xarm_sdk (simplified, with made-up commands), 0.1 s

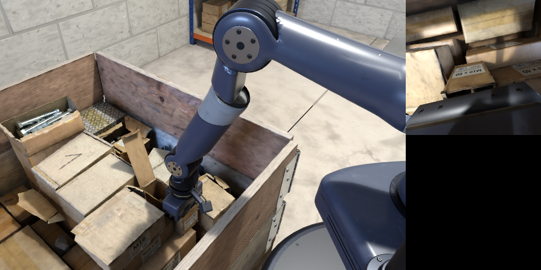R 291 429 155, -4 4 -100, -77 63 6, 13. Camera -232 443 884, 77 -10 -63, -11 -99 1
arm.set_servo_cartesian([291.3, 429.4, 155.3, 176.8, 0.5, -129.3])
arm.set_gripper_position(104)

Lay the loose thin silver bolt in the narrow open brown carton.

arm.set_servo_cartesian([291.2, 428.8, 166.4, 176.8, 0.5, -129.3])
